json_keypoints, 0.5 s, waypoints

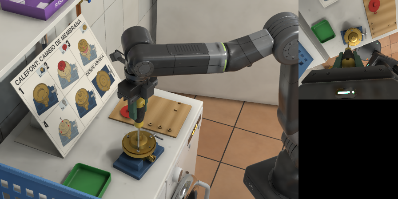R 541 -183 245, -1 0 -100, -90 -43 1, 31. Camera 923 725 1152, -31 -68 -66, -91 40 1
{"arm": {"points": [541.9, -182.9, 365.4, 564.5, -172.1, 245.3, 518.1, -194.3, 245.6]}}

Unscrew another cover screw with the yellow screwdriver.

{"arm": {"points": [541.1, -182.9, 365.8, 556.0, -196.7, 245.7, 524.8, -168.1, 246.0]}}
